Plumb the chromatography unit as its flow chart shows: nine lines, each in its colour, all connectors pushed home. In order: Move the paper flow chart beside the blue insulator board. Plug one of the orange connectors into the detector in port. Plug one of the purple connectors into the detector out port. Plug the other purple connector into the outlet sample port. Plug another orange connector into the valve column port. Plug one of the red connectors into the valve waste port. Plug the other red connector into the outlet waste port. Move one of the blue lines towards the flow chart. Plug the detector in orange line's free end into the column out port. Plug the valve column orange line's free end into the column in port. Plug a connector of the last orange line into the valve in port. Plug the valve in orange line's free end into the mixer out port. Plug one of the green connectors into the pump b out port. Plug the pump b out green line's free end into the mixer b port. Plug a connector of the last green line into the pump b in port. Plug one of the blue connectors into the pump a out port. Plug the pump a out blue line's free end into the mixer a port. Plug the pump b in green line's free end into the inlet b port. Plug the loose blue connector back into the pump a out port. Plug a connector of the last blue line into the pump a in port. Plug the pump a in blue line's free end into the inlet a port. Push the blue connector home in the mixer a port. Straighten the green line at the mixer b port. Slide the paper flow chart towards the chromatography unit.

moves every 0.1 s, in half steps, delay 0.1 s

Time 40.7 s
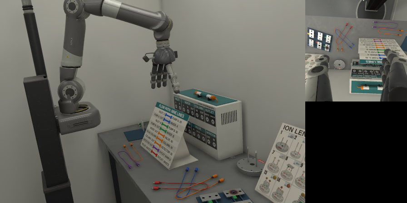C514 R510562567500600500460500591152t500408676i530590678m500590678r470590678e418464589

hold
Ri500503499r500503499
Ri500513494r500513494
Ri500520490r500520490
Ri500528483r500528483
Ri500521485r500521485
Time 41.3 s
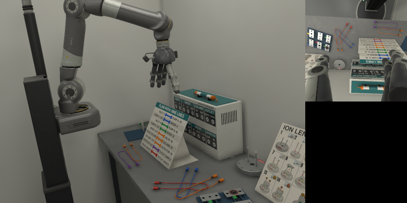C514 R510562567500600500460500591152t500408676i530606671m500590678r470606671e418464589

Ri500511491r500511491
Ri500505496r500505496
hold
Rt500501500i500507494m500499500r500507494
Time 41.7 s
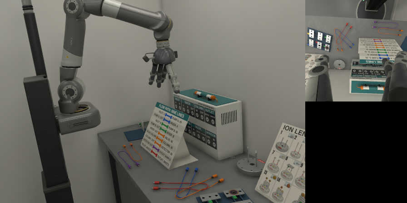C514 R510562567500600500460500591152t500407676i530619662m500590678r470619662e418464589

Rt500509500m500491500
R500498500t500512500m500488500
Rt500511499m500489499
Rt500509499m500490499
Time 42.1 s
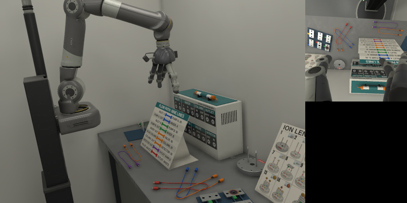C514 R510562567500600500460500591139t500417677i530625657m500579679r470625657e418464589

Rt500507500m500489500
Rt500507500m500488500
Rt500507500m500488500
Rt500507500m500488500 B499500500
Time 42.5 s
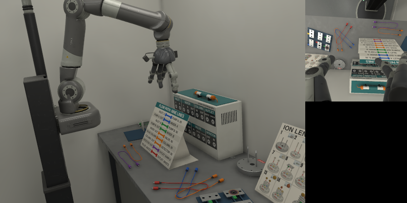C514 R510562567500600500460500591117t500426676i530625657m500566678r470625657e418464589

Rt500508500m500488500 B490500500
Rt500508499m500488500 B475500500
Rt500509499m500488497 B462500499
Rt500509500m500488492 B455500499
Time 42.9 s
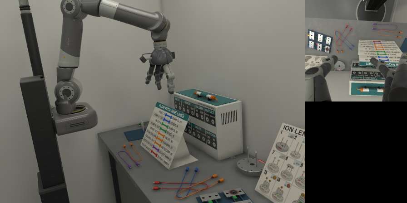C514 R504562565499600500460500591093t500435676i530625657m500551678r470625657e413465587

Rt500509500m500487486 B457500499
Rt500510500m500488485 B468500500
Rt500510500m500489490 B485500500
Rt500510497m500490496
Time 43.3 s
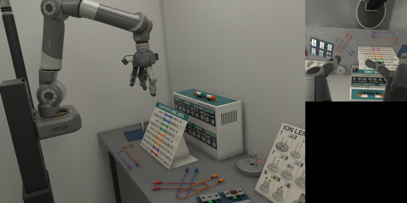C514 R488561557500600500460500592066t500445676i530625657m500534662r470625657e397464579

Rt500512490m500489499
Rt500512486m500488500
Rt500513485m500495500
Rt500511490m500495500
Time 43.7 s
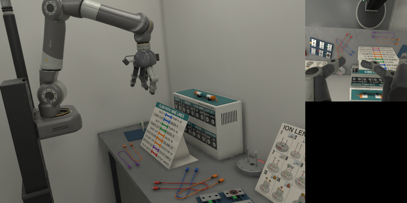C514 R489562557500600500460500592038t500460665i530625657m500521660r470625657e397464579

Rt500508495m500497500
Rt500506499m500497500
Rt500505501
Rt500508501
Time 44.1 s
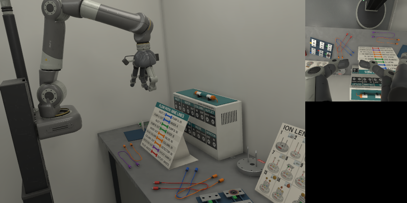C514 R489562557500600500460500592024t500470657i530625657m500518660r470625657e396464579

Rt500506500
Rt500506500
Rt500505500
R500500502t500500499m500499500
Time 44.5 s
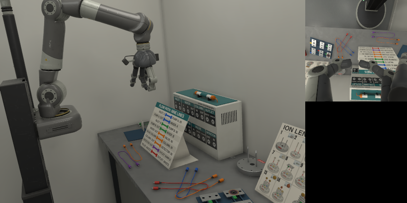C514 R489562557500600500460500592017t500477658i530625657m500517660r470625657e396464579

R502502513t500504497i500498502m500492496r500498502
R503504529t500500499i500500499m500499500r500500499
R504506552500500498500t500505498i500498502m500494497r500498502
R508508573t500501502i500502498m500504502r500502498
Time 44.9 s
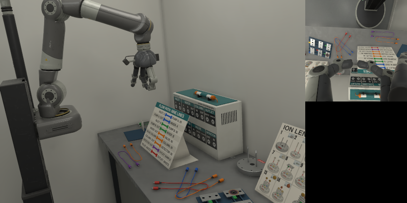C514 R489562562500600500460500592011t500479657i530622659m500514659r470622659e396464580

R510512594500500498500t500501501i500504496r500504496
R511516610503500496500i500503497r500503497
R512516618i500503497r500503497
R511514620503498496500i500504496r500504496
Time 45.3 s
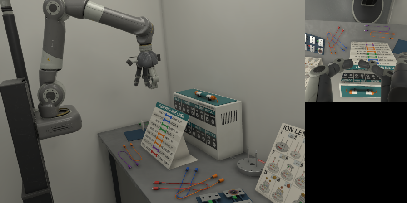C514 R491565584502600501460500592013t500481658i530622660m500516660r470622660e396464583

R514516619
R514516619
R514516619503500496500
R513516621
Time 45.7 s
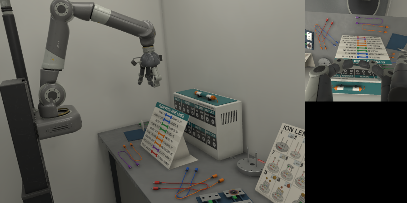C514 R495569610503600501459500591013t500481657i530622659m500517660r470622659e401466589

R510514618503500496500
R513516614
R510514604503498496500
R509512589
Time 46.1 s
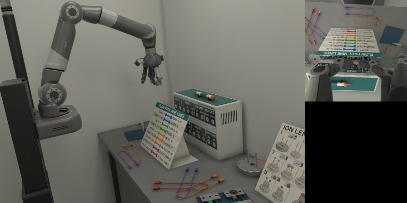C514 R497572636505600502460500591013t500481657i530622659m500517660r470622659e407469597

R507508571503500496500
R506506552503500496500
R504504533
R502502519
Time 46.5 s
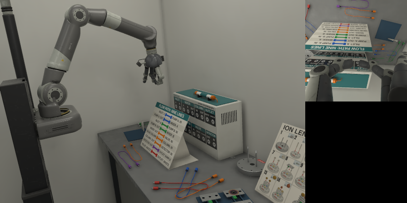C514 R499574651507600503459500591013t500481657i530622659m500517660r470622659e412473603

R500502508
hold
hold
R501500496500508498500t500499500m500502500
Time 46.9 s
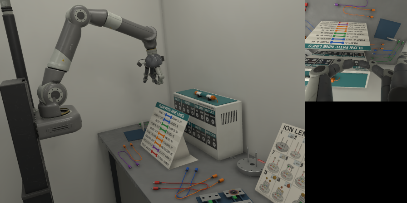C514 R499575653507600504459500591013t500481657i530622659m500517660r470622659e412474605

R503502494500518498500t500490500m500510500
R505508493502534500500t500485502m500514500
R511512488504550501500m500512500
R513514486504566499500t500492501
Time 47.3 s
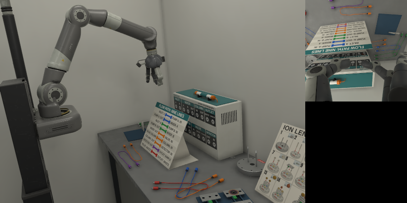C514 R500576651509600503478499598033t500471658i530622659m500527660r470622659e412474605

R513514484505578497500t500497500
R514514482505584497500t500499499e494504521
R514512482505586497500
R515512485503586496500
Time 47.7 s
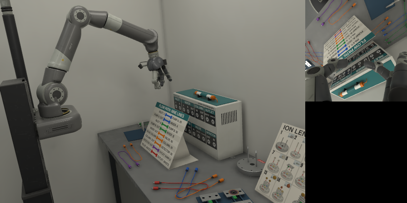C514 R503579648511599500538495593042t500466658i530622659m500531660r470622659e412474608

R513510484503586494500
R513510484503586494500
R512510482501586494500
R514510482499584494500
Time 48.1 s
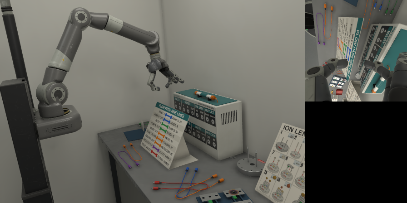C514 R506581644513599494587491549042t500466658i530622659m500531660r470622659e412476614

R513510484499584494500
R511510484497586495500
R511510484497586495500e511532547
R513510484497586495500
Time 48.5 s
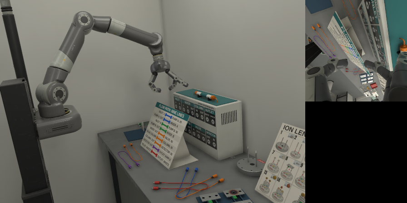C514 R509583640510598485598488485042t500466658i530622659m500531660r470622659e413481621

R511510484497586495500
R512512482494584497500
R511512484494584499500
R511514484494586499500
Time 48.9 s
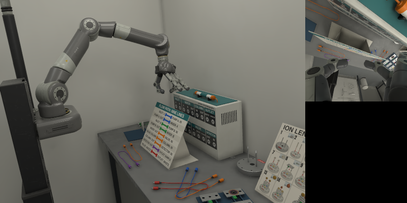C514 R511586636500598478568484428042t500466658i530622659m500531660r470622659e418489630

R509514483494586499500
R509514483494584499500
R509514483494584501500
R509516485495586503500
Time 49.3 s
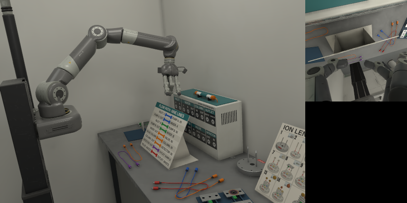C514 R513589633486597478509479403042t500466658i530622659m500531660r470622659e426500635

R509516485497586504500
R509518485497584504500
R507520485497582504500
R505522487497576506500
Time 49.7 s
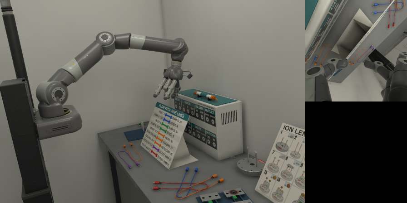C514 R515592630472595490447476419042t500466658i530622659m500531660r470622659e436509635

R502524488499570504500
R500526492500556502500
R497524493500542502500e507518507
R496520497502524502500e504516509
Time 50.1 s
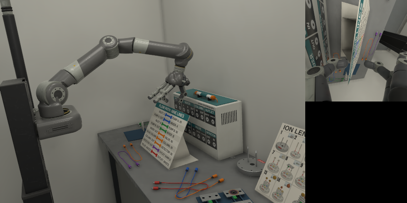C514 R515598628468595503416473453042t500466658i530622659m500531660r470622659e440514634

R498516500500510502500e501510506
R498508500
R498500500500500500500
hold
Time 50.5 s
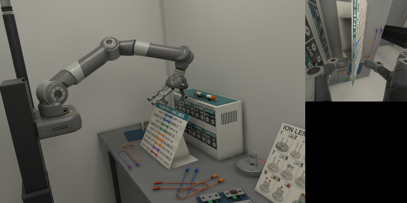C514 R515601628467594506412472461042t500466658i530622659m500531660r470622659e441517635

R500500500
R498502500t500506500i500503497m500496500r500503497
R490512498m500495500
R484524499m500495500
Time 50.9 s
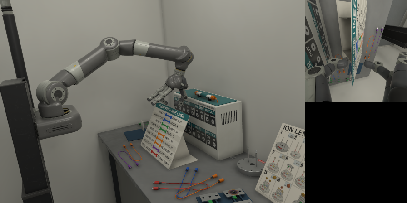C514 R514601628467594506412472461038t500469658i530622660m500530660r470622660e441517635

R482536501t500499500i500503497m500499500r500503497
R482542501t500503498i500502498m500493497r500502498
R485540501t500498500i500504497m500498500r500504497
R487534502t500502499i500503498m500495498r500503498
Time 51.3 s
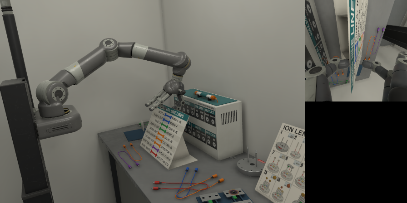C514 R510609628467594506412472461030t500471657i530620661m500524659r470620661e439518638

R492522500t500503499i500501499m500495498r500501499
R496512501t500504499i500497502m500494498r500497502
Rt500501501i500502498m500503502r500502498
hold
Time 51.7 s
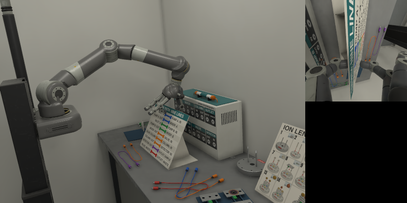C514 R509613628467594506412472461022t500474657i530618662m500519657r470618662e438520640

Rt500503501m500498502
Rt500505501m500496501
Rt500505500m500495500
Rt500505500m500495500
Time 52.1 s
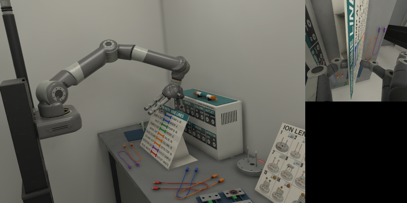C514 R509613628467594506412472461020t500476658i530622660m500519660r470622660e438520641

Rt500499500m500495500
Rm500495500
Rm500495500
Rm500495500
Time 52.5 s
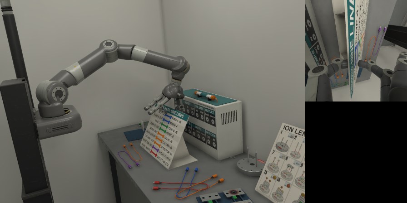C514 R509613628467594506412472461014t500477658i530622660m500514660r470622660e438520640

Rm500495500
Rt500502500m500498500
Rt500507497i500501499m500494496r500501499
Rt500505500i500503497m500497500r500503497
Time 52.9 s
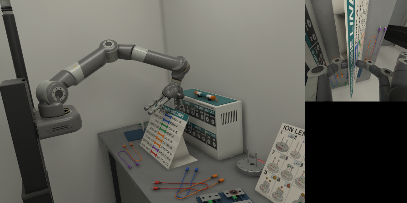C514 R509613628467594506412472461009t500477658i530622660m500509660r470622660e438520640

Rt500505498i500502498m500495497r500502498
Rt500509495i500499500m500488492r500499500
Rt500515491i500496503m500479485r500496503
Rt500515491i500494505m500478484r500494505
